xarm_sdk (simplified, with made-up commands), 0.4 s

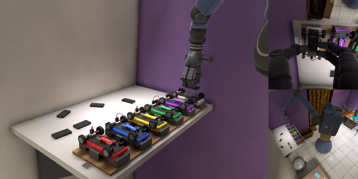R 32 -966 906, 0 -1 -100, 65 76 0, 24, tips 0 -26 159, 15 21 160, -15 21 160. Base. Camera 356 109 1231, -4 -95 -31, -100 3 3
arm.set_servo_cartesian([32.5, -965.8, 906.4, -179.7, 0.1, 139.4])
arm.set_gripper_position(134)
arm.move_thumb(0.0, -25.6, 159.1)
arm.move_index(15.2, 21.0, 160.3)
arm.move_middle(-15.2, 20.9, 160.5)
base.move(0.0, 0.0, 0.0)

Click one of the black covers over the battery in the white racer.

arm.set_servo_cartesian([33.8, -966.3, 902.8, -179.7, 0.1, 139.2])
arm.set_gripper_position(52)
arm.move_thumb(0.0, -17.7, 155.0)
arm.move_index(15.2, 15.0, 157.4)
arm.move_middle(-15.2, 14.9, 157.6)
base.move(0.1, -0.1, 0.0)
